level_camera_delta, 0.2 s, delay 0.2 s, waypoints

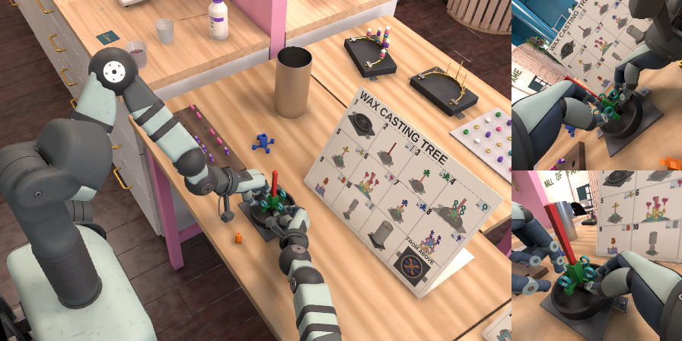R 75 1052 765, -54 50 68, 78 -1 62, 0, tips 13 31 105, 13 49 105, 6 38 54, -9 36 48. L 25 1007 769, 25 96 10, -82 27 -51, 5, tips 13 -26 104, 13 -52 105, 6 -36 62, -8 -34 55. Base. Camera 1093, 1 76 65, 100 -1 0

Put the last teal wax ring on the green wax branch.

R501500499500499500499t500507498i501493498m500500500r500500500 L505504505477506484501t500501500i500499500m500500500r500500500 B500500500
